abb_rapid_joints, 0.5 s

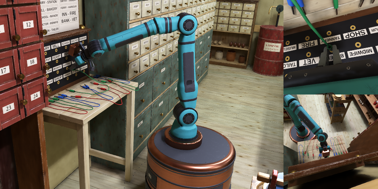R joints -33 1 110 -49 35 67, 719 318 141, 77 -2 -64, 2 100 0, 12. Camera -354 1794 678, 35 -86 -36, -92 -39 4
MoveAbsJ [-33.5,0.5,109.7,-49.1,35.5,66.9], vmax, fine, tool0;
g_MoveTo 12.3;

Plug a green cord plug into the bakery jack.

MoveAbsJ [-32.0,2.8,107.2,-48.0,34.6,64.9], vmax, fine, tool0;
g_MoveTo 0.0;
